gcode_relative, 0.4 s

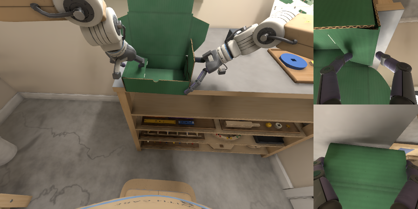R 543 -86 31, 7 72 -69, -100 2 -8, 126, tips 0 -89 136, 0 88 137. L 542 135 78, 58 -3 -81, 3 100 -1, 51, tips 0 30 146, 0 -38 147. Base. Head 3 52. Camera 109 4 390, 61 4 -79, 6 -100 0

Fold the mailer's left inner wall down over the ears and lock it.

T1 G91 G1 X-0.1 Y-0.4 Z0.0
T2 G91 G1 X1.0 Y5.5 Z-26.1 A5.1 B5.0 C1.1 S40.2
T2 M100 (thumb) 0.0 -6.1 0.0
T2 M100 (index) 0.0 -1.3 0.3
